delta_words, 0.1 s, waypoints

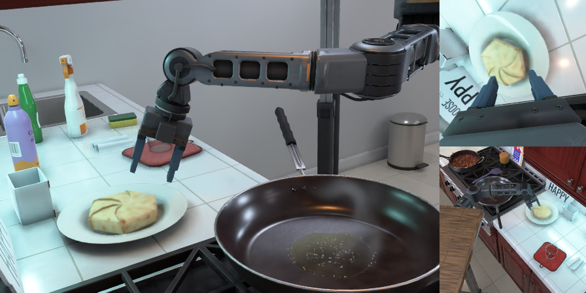R -161 363 896, -37 93 -5, 92 38 11, 66. Camera 471, -2 34 94, 100 6 0

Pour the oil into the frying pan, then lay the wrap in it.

R left 11 down 26 away 1 tipaway 0
